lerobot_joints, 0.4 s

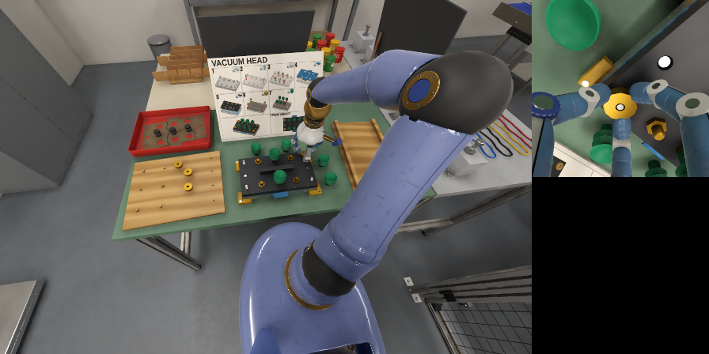R joints 50 23 48 115 -21 51 -98, 452 -71 61, 0 0 -100, -29 96 0, 23, tips 0 -18 146, 16 9 146, -17 12 146. Torso joints 446. Base. Head -9 57. Camera 8 141 636, 53 -8 -84, -15 -99 0
{"j1.pos": 50.1, "j2.pos": 22.7, "j3.pos": 47.5, "j4.pos": 114.7, "j5.pos": -21.3, "j6.pos": 51.4, "j7.pos": -98.1, "grip.pos": 16, "thumb_x.pos": 0.0, "thumb_y.pos": -18.4, "thumb_z.pos": 145.6, "index_x.pos": 16.3, "index_y.pos": 8.6, "index_z.pos": 146.0, "middle_x.pos": -17.5, "middle_y.pos": 11.6, "middle_z.pos": 146.2, "t1.pos": 445.7, "forward.pos": 0.0, "left.pos": 0.0, "turn_left.pos": 0.0, "pan.pos": -8.6, "tilt.pos": 57.4}

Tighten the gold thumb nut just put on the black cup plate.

{"j1.pos": 39.8, "j2.pos": 19.7, "j3.pos": 34.9, "j4.pos": 114.4, "j5.pos": -14.8, "j6.pos": 50.0, "j7.pos": -51.4, "grip.pos": 5, "thumb_x.pos": 0.0, "thumb_y.pos": -8.2, "thumb_z.pos": 140.9, "index_x.pos": -0.1, "index_y.pos": 2.5, "index_z.pos": 138.1, "middle_x.pos": -3.0, "middle_y.pos": -0.4, "middle_z.pos": 138.1, "t1.pos": 445.8, "forward.pos": 0.1, "left.pos": -0.2, "turn_left.pos": 0.0, "pan.pos": -8.5, "tilt.pos": 57.2}
